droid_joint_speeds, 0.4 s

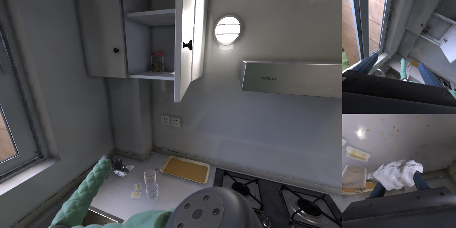R joints 57 -3 81 74 -71 -52 26, 745 -826 102, 1 -60 -80, 100 1 0, 63. L joints 80 37 -30 111 -84 70 12, 704 85 907, 34 -89 -29, -91 -39 12, 110. Torso joints 888. Camera 101 -87 868, 33 -88 -34, -93 -36 1

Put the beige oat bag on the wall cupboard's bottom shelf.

[0.00, 0.00, 0.00, 0.00, 0.00, 0.00, 0.00, 0.47, 0.00, 0.00, 0.00, 0.00, 0.00, 0.00, 0.00, 0.00, 0.000]
